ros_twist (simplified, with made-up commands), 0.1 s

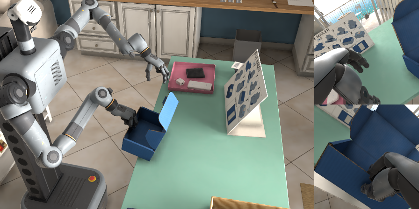R 482 33 880, 15 4 -99, 99 -3 15, 0, tips 16 41 122, 24 55 125, 6 54 124, -13 40 59. L 545 295 978, 7 -19 -98, -100 5 -8, 70, tips 17 -3 123, 28 -90 124, 6 -90 125, -13 -40 66. Base. Camera 913 -1076 1985, -20 74 -64, 97 25 -2

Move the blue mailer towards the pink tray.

right_twist: {linear: {x: -0.004, y: 0.007, z: 0.004}, angular: {x: 0.00, y: 0.00, z: 0.00}}
right_gripper: {position: 0.000}
right_thumb: {thumb_x: 0.000, thumb_y: 0.000, thumb_z: 0.000}
right_index: {index_x: 0.000, index_y: 0.000, index_z: 0.000}
right_middle: {middle_x: 0.000, middle_y: 0.000, middle_z: 0.000}
right_ring: {ring_x: 0.000, ring_y: 0.000, ring_z: 0.000}
left_twist: {linear: {x: 0.000, y: 0.000, z: 0.000}, angular: {x: 0.00, y: 0.00, z: 0.00}}
left_gripper: {position: 0.070}
left_thumb: {thumb_x: 0.000, thumb_y: 0.000, thumb_z: 0.000}
left_index: {index_x: 0.000, index_y: 0.000, index_z: 0.000}
left_middle: {middle_x: 0.000, middle_y: 0.000, middle_z: 0.000}
left_ring: {ring_x: 0.000, ring_y: 0.000, ring_z: 0.000}
cmd_vel: {linear: {x: 0.000, y: 0.000}, angular: {z: 0.00}}
